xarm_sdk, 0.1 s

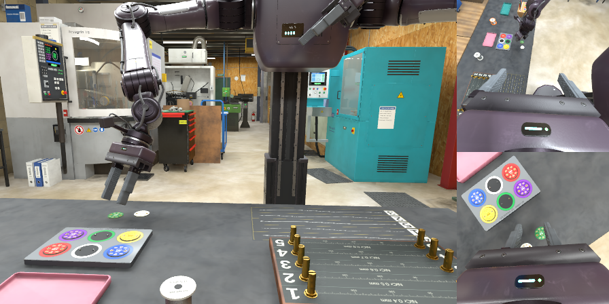R 456 -466 55, 42 -26 -87, -52 -85 0, 46. L 304 -18 428, 5 -73 -68, -100 -6 -1, 110. Camera 1062 -185 277, -98 -4 -19, -4 100 1
right.set_servo_cartesian([455.6, -466.0, 54.5, 179.8, -29.7, -31.3])
right.set_gripper_position(352)
left.set_servo_cartesian([304.3, -17.8, 428.0, -179.2, -47.1, -87.3])
left.set_gripper_position(850)

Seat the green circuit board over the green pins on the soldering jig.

right.set_servo_cartesian([439.8, -477.3, 46.3, 179.9, -29.2, -31.5])
left.set_servo_cartesian([304.9, -17.5, 427.8, -179.2, -47.1, -87.3])
